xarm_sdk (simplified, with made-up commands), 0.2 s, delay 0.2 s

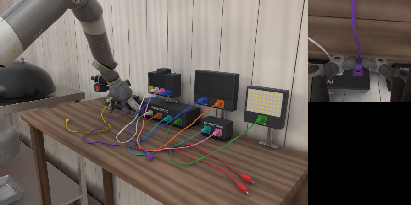R 705 95 36, 48 0 -88, 0 100 0, 8, tips 0 -18 158, 30 121 160, 0 14 160, -30 126 156. Base. Camera -51 -783 392, 70 67 -25, 69 -72 0
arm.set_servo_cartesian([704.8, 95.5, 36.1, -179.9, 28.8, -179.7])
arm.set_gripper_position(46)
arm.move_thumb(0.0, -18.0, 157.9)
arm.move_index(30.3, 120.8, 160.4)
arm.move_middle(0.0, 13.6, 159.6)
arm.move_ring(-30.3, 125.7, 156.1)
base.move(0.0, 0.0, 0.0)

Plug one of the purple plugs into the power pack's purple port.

arm.set_servo_cartesian([706.2, 95.8, 33.8, -180.2, 22.9, -178.7])
arm.set_gripper_position(0)
arm.move_thumb(0.0, -6.9, 150.3)
arm.move_index(30.3, 125.9, 155.1)
arm.move_middle(0.0, -3.4, 149.3)
arm.move_ring(-30.3, 126.5, 155.5)
base.move(-0.1, 0.0, 0.0)
